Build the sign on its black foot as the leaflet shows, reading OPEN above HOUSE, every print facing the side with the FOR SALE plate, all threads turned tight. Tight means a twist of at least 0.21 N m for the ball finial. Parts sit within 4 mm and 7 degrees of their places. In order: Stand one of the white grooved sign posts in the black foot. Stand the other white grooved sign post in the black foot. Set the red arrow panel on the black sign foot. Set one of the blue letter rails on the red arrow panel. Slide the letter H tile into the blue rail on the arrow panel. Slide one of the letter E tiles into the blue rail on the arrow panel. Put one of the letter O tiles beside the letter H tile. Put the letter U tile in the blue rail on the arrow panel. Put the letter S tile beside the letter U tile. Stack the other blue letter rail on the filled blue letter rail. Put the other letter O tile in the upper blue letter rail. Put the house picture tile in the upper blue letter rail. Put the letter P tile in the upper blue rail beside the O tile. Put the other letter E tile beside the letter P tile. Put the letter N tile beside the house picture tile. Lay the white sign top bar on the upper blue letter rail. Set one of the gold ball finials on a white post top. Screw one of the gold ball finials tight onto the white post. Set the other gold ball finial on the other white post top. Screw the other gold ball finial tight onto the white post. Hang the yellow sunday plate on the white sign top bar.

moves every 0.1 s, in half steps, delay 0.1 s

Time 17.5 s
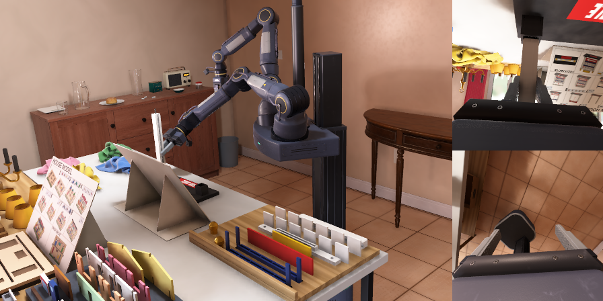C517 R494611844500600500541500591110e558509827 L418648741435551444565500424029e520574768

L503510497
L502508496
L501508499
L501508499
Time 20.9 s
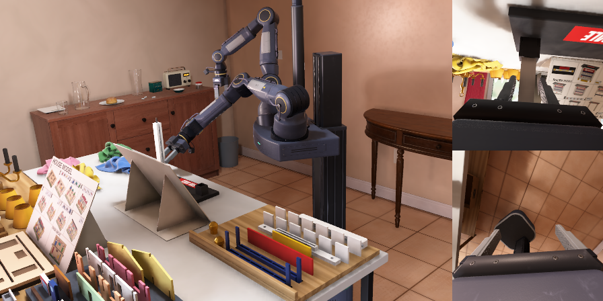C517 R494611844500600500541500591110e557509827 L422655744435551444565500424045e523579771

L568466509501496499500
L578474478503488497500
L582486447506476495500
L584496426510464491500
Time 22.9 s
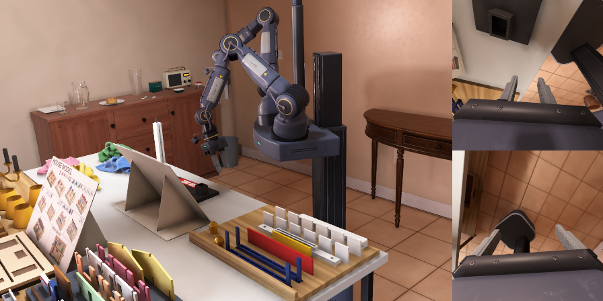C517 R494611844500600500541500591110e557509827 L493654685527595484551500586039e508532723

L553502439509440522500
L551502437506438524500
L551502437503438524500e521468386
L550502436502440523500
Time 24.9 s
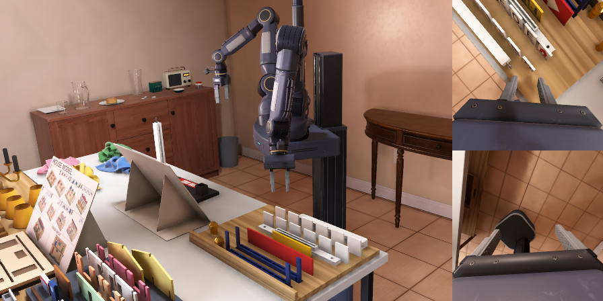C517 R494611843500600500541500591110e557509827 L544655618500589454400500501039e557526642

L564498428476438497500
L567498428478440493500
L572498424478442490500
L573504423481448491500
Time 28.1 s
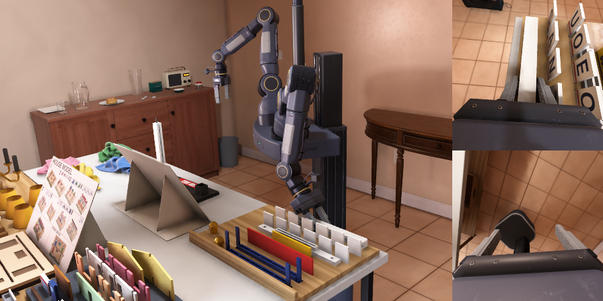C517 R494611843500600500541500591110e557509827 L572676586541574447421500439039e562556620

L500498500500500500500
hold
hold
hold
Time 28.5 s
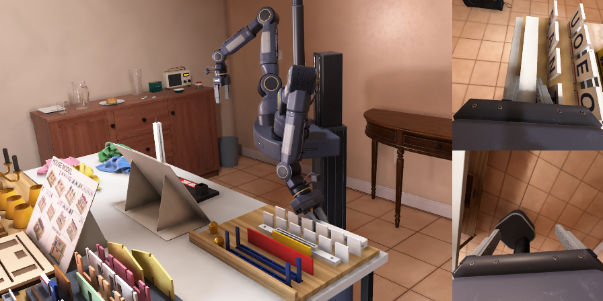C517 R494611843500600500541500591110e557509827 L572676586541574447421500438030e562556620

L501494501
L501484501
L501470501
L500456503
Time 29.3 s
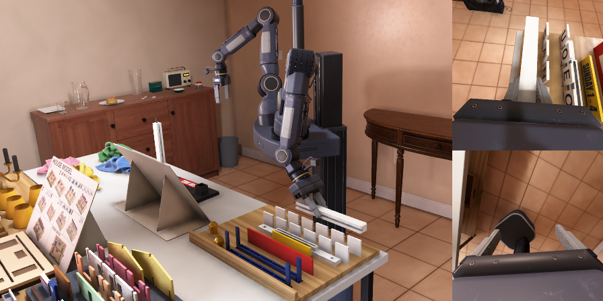C517 R494611843500600500541500591110e557509827 L570659588541575447421500439029e562539629

L439450566508510506500
L438460578514516509500
L444464581519522512500
L451464580522524512500
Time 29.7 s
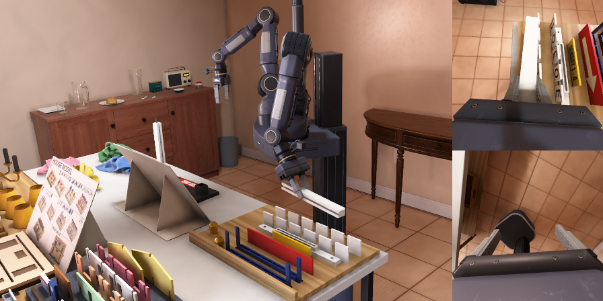C517 R494611843500600500541500591110e557509827 L557650604530582451414500448029e561527640

L455464573522526512500
L457464572525526513500
L457464569526526511500
L459466562526526508500
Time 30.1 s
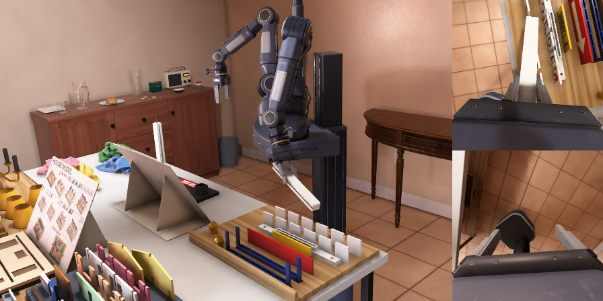C517 R494611843500600500541500591110e557509827 L548642620514592462406500465029e564516655

L459466559526526508500
L458466555525526507500
L457468550527526506500
L452468549528528504500
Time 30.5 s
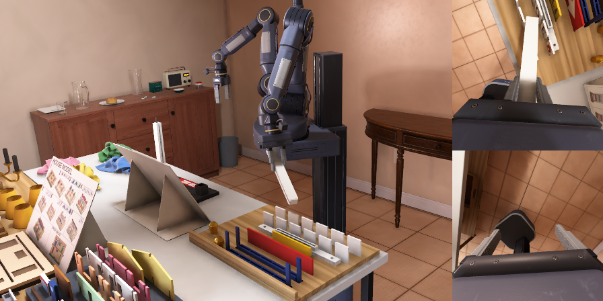C517 R494611843500600500541500591110e557509827 L539635632504598479401501484029e568510667

L452470546528526504500
L453470543528526501500
L450472540528526501500
L449472539528528499500
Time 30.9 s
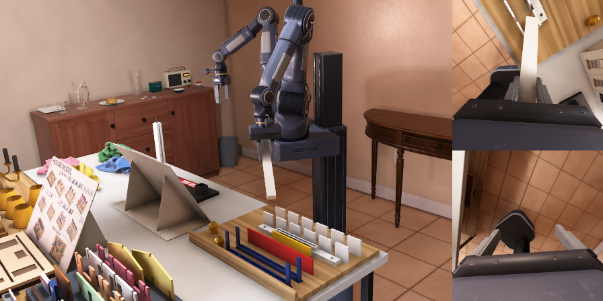C517 R494611843500600500541500591110e557509827 L528629641500600499400500504029e569509669

L449474536527526497500
L445476534527526497500
L442476534527526497500
L440478533527526494500e476530444
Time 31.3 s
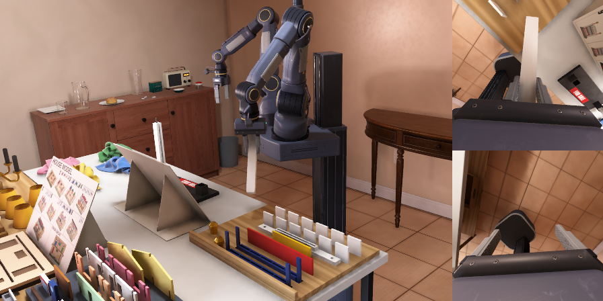C517 R494611843500600500541500591110e557509827 L516623649505598519403500524029e565512661

L439480531526524493500e468538435
L436480531526524490500e458544433
L435482532526526490500
L432484535523526490500
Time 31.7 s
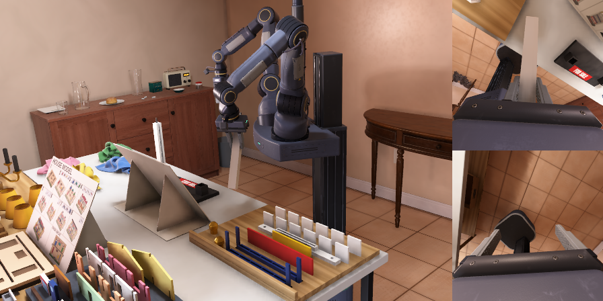C517 R494611843500600500541500591110e557509827 L502619656517592536410501543029e556522647

L432486538522526488500e432570437
L429488540523526487500e427592431
L431490541522524485500e419602441
L433490545522524485500e407592469
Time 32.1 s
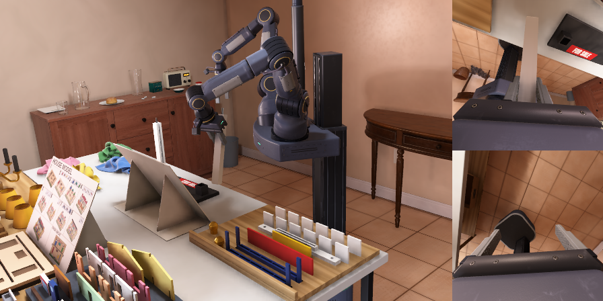C517 R494611843500600500541500591110e557509827 L487617664534582546420501559029e539540634

L434492555521526484500
L439496566518524484500
L444504578515520487500
L452516581512514489500
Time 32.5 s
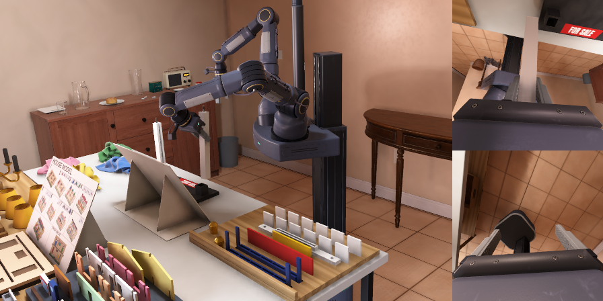C517 R494611843500600500541500591110e557509827 L472616678552570549431501573029e517555637

L465528569507508493500
L481540544
L493540522
L500532508500500500500
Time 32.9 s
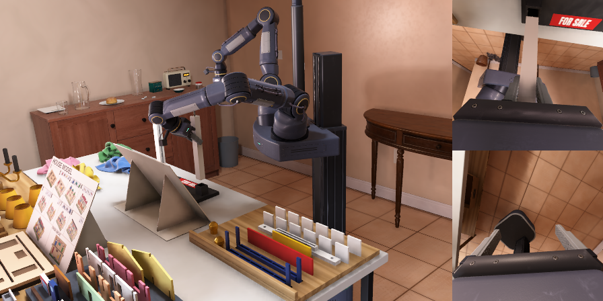C517 R494611843500600500541500591110e558509827 L467624689556567549434500575029e507563642

L501518501
hold
L501500499
hold
hold
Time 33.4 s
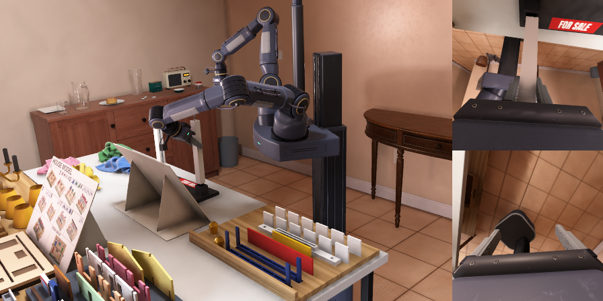C517 R494611843500600500541500591110e557509827 L467627689556567549434501575029e507564642

hold
hold
L503498500
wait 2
L503498500
L504500499
L506502497
L506506497
L504508499
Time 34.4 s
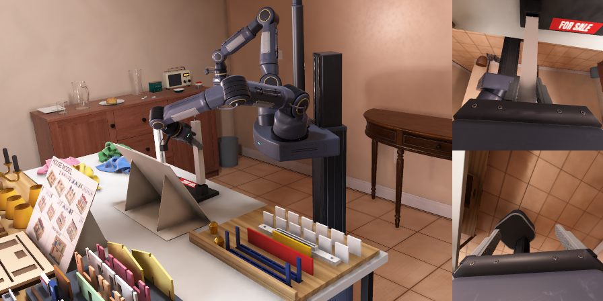C517 R494611843500600500541500591110e557509827 L468628689556567549434501575029e507565642

L503510500
L503510500
L503510500
L503508500
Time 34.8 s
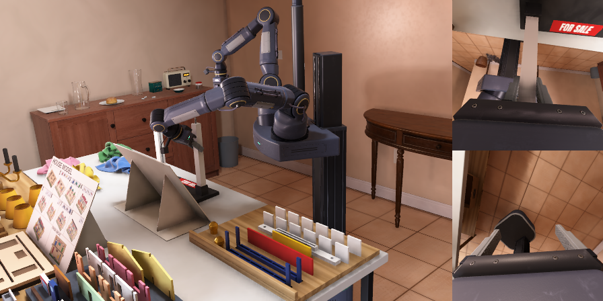C517 R494611843500600500541500591110e557509827 L468630689556567549434500575029e507566641

L503508500
L503508500
L503510500
L503510500
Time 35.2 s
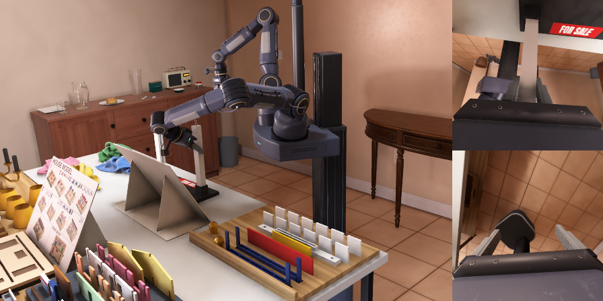C517 R494611843500600500541500591110e557509827 L468633689556567549434500575029e506567641

L503510500
L503508500
L503508500
L503510500
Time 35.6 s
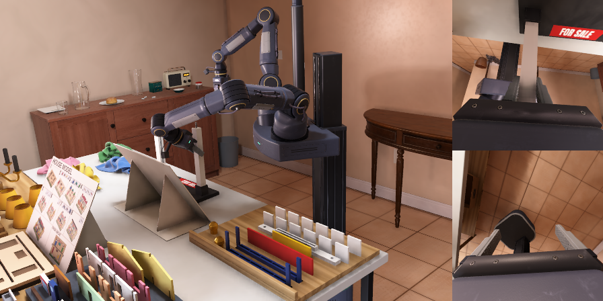C517 R494611843500600500541500591110e557509827 L468635689556567549434500575029e506568641

L503510500
L503508500
L503508500
L503508500
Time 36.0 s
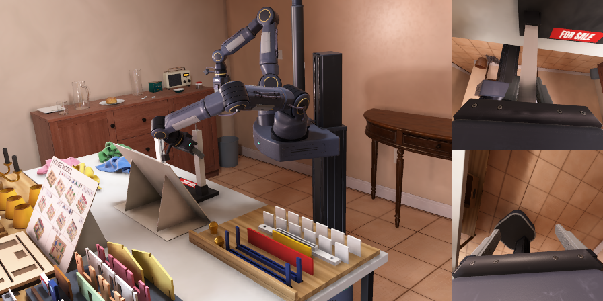C517 R494611843500600500541500591110e557509827 L468637689556567549434500575029e506570641

L503508500
L503506500
L503504500
L503502500
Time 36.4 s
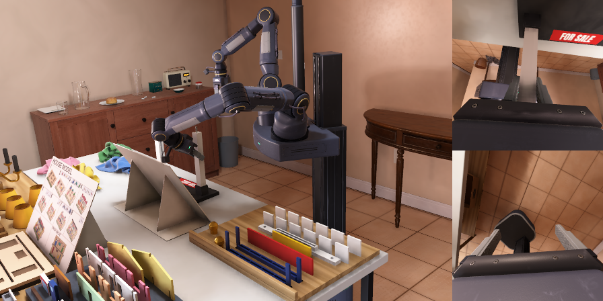C517 R494611843500600500541500591110e557509827 L468639689556567549434500575029e505571641

L503504500
hold
L503498500
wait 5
L503498500500500500516
hold
hold
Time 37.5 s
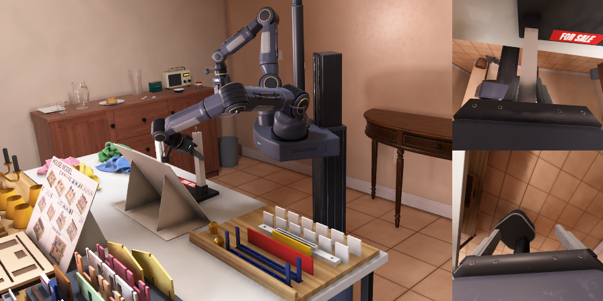C517 R494611843500600500541500591110e557509827 L468639689556567549434500575029e505570641

hold
hold
hold
L499496499
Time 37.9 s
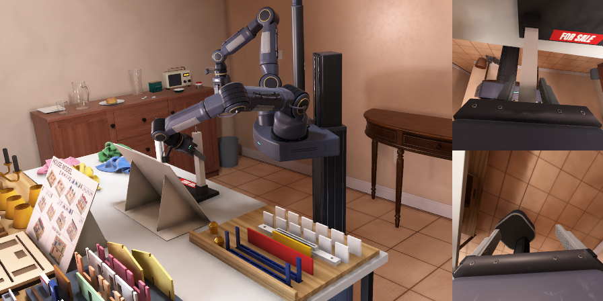C517 R494611843500600500541500591110e557509827 L468639689556567549434500575045e505570641

L495490494
L487480485
L474466475
L462452467497496503500
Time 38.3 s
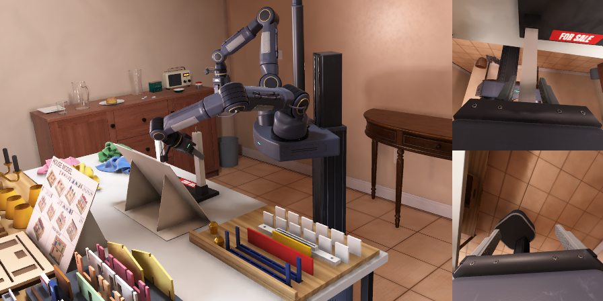C517 R494611843500600500541500591110e557509827 L465636686556567549434500575045e504570643

L454442461494488505500
L453438457488476511500
L456440454481462517500e530456486
L464440454475452520500e548450473
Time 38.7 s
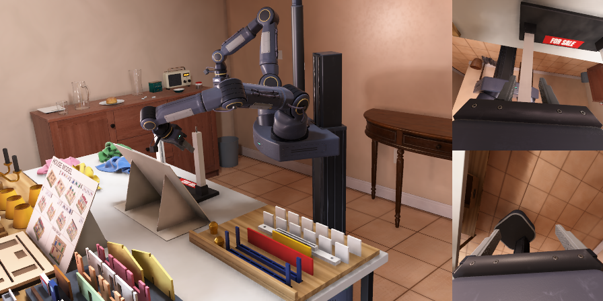C517 R494611843500600500541500591110e558509827 L455623677545573551425501566045e506563643

L473434449471448518500e559444470
L487432450468448515500e566438475
L502432449467446514500
L523438454468446510500
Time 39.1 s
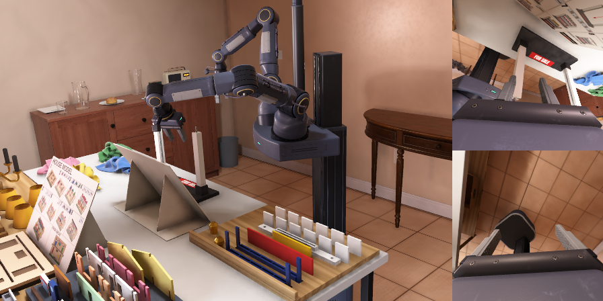C517 R494611843500600500541500591110e557509827 L450610667516588544405501532045e521549638

L545440457466446507500
L561448463466448501500
L568454468466448498500
L566462472469452496500
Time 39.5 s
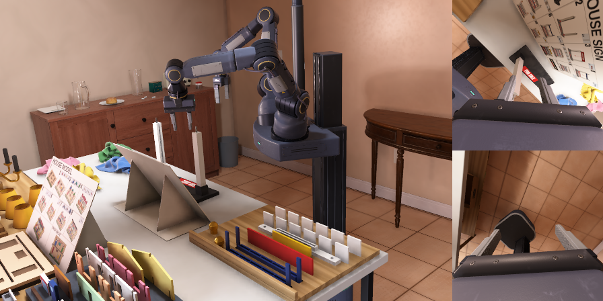C517 R494611843500600500541500591110e557509827 L460598658498597522400500492045e541529643

L562466476472458493500
L558474480478466493500
L555482483485474495500
L548492484490484495500
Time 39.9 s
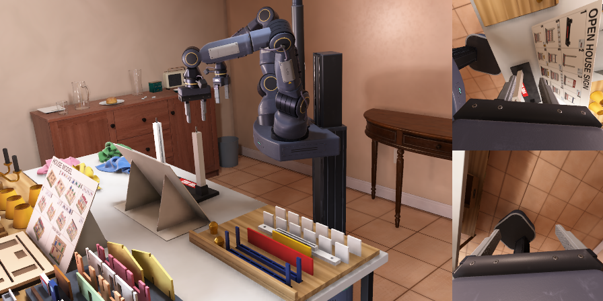C517 R494611843500600500541500591110e557509827 L473592653498600502407499463045e552518652

L534504490496492496500
L519510497
hold
hold
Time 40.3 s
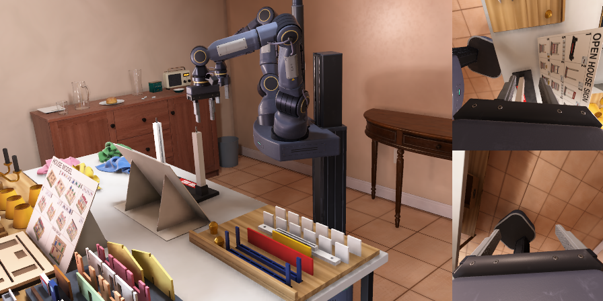C517 R494611843500600500541500591110e557509827 L478592651500600500409500458045e555517654

hold
B503501504
B514503517
B530506535
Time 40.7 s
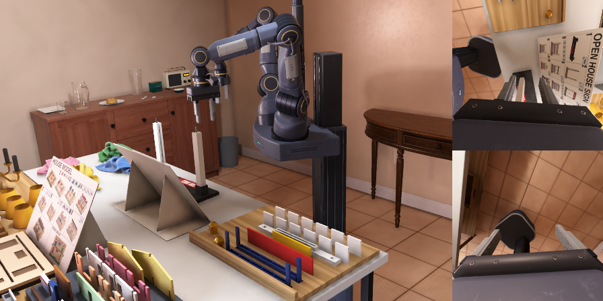C517 R492611842500600500540500592110e553509826 L479592650500600499410500457045e554517653

B542510550
B547512556
B545511553
B536508542
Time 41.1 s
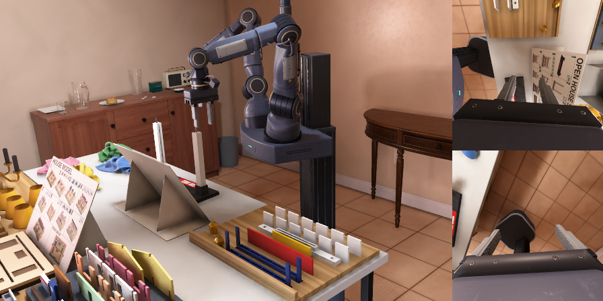C517 R462611822500600500526500596110e523509814 L477593629501600500417500444045e552517643

B519504524
hold
hold
hold
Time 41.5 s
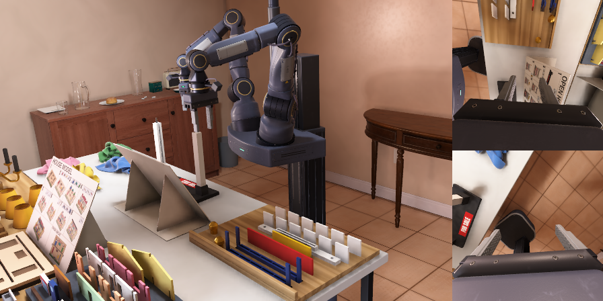C517 R451611812500600500520500598110e517509811 L478592621500600500421500439045e552517641

hold
hold
hold
hold
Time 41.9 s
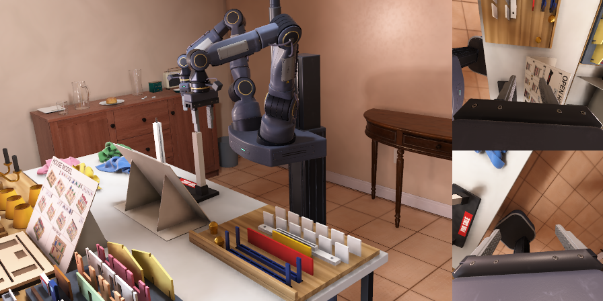C517 R451611812500600500520500598110e516509811 L478592621501600500421500439045e552517641

L507490496
L511486487
L524500470
L538520453
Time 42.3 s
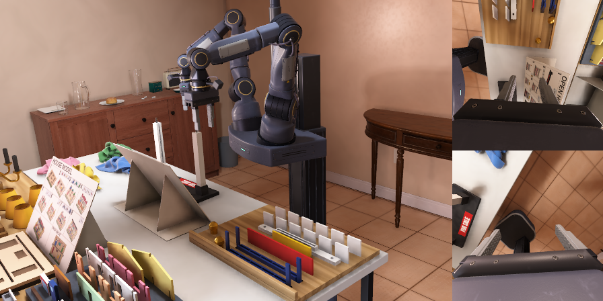C517 R451611812500600500520500598110e516509811 L479591619500600500421500439045e553516641

L549540440
L552554434500500500476
L554564433
L553568431
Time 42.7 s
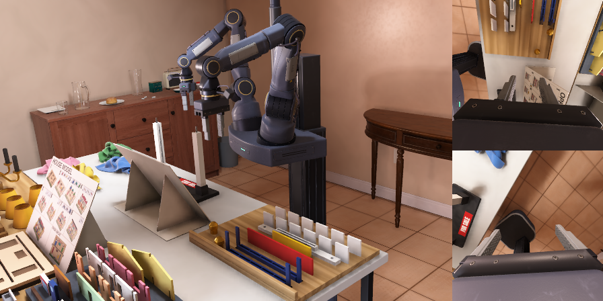C517 R451611812500600500520500598110e516509811 L489601606501600500421501439045e555518639

L555568430
L555566430
L555566432
L554566433e514538460
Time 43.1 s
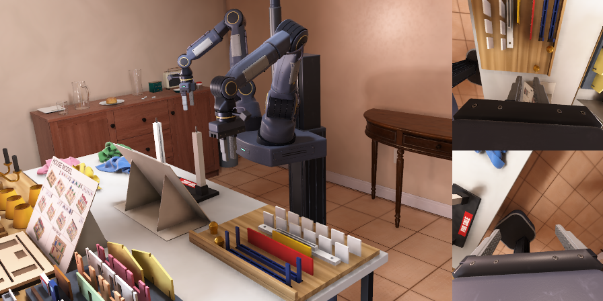C517 R451611812500600500520500598110e516509811 L501616590501600500421501439021e557524632

L555566430498500501500
L555566430
L554564433
L552566434
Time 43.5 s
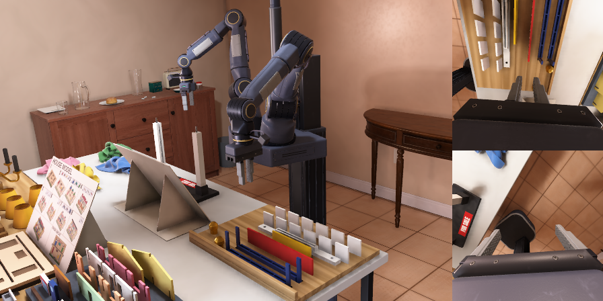C517 R451611812500600500520500598110e516509811 L512631575500600500421500439021e559534622

L551568432
L550566435
L551572436
L547574441
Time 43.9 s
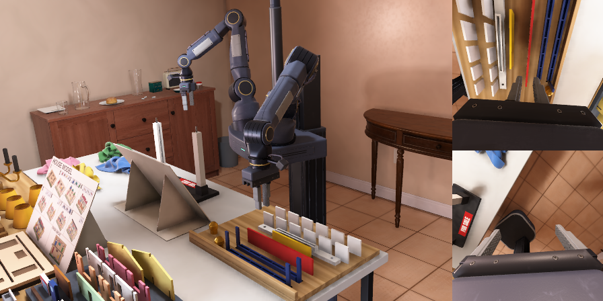C517 R451611812500600500520500598110e516509811 L523646560500600500421500439021e562548613

L534572458
L520566475
L507546489
L503528498
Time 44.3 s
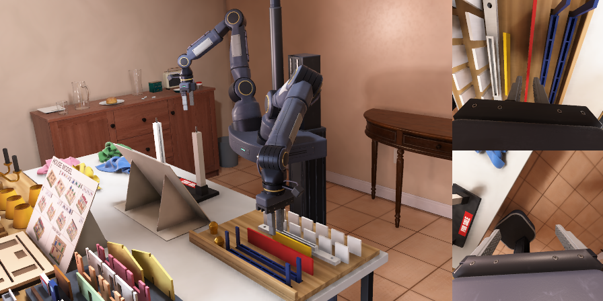C517 R451611812500600500520500598110e516509811 L529661552500600500421500439021e562559608

L501510502
L499502503
hold
hold
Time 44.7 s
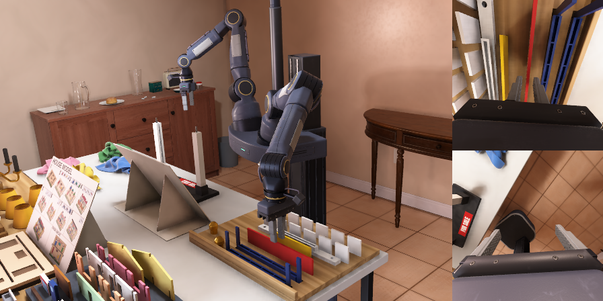C517 R451611812500600500520500598110e516509811 L529664551500600500421500439021e562560607

hold
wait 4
L501504502
L499512503
L499522503
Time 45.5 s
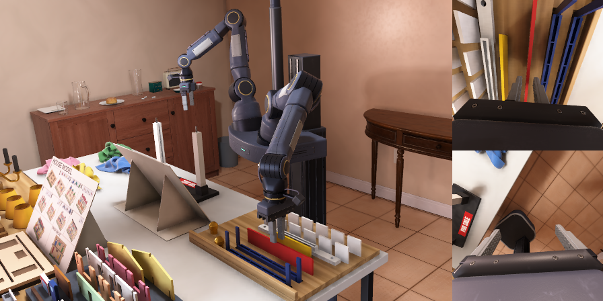C517 R451611812500600500520500598110e516509811 L529665552500600500421500439021e562561607

L501528502
L503532501
L501532502
L501524502
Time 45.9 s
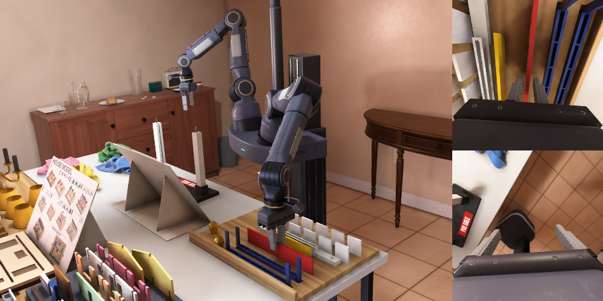C517 R451611812500600500520500598110e516509811 L529672552500600500421500439021e561566605

L501516502
L501506502
L501502502
hold
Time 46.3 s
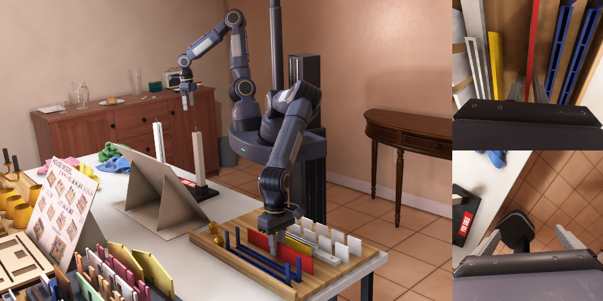C517 R451611812500600500520500598110e516509811 L529675552500600500421500439021e561568605

L501498502501500502478
hold
hold
hold
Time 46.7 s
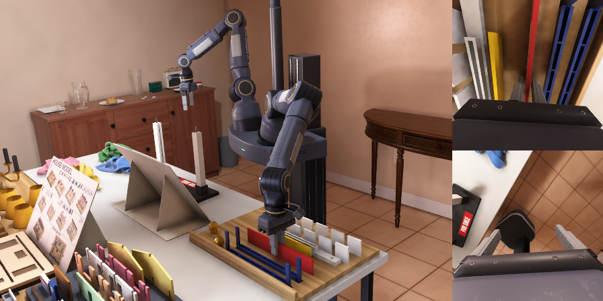C517 R451611812500600500520500598110e516509811 L529675552500600500421500439006e561568605

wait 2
L501496502
L501488502
L501478502
L501466502
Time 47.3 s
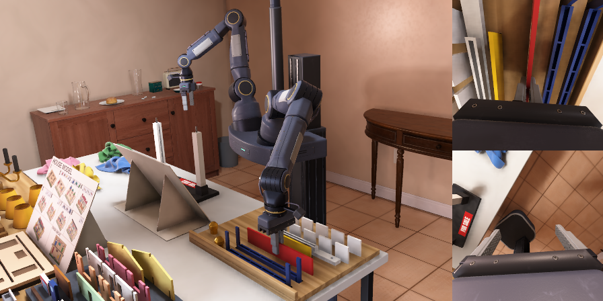C517 R451611812500600500520500598110e516509811 L529673552500600500421500439005e561567605

L500454504
L488440516
L474428531
L455430551
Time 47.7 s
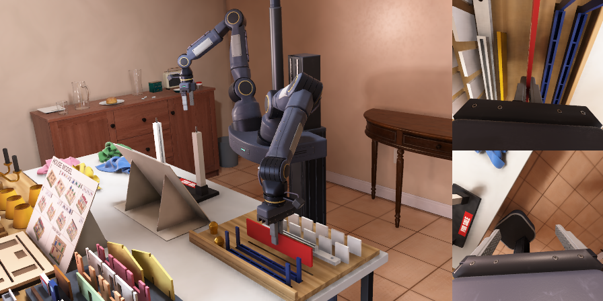C517 R451611812500600500520500598110e516509811 L527663554499600500421500439005e561557609

L442438568
L437450575502498499500
L434456579
L431458581
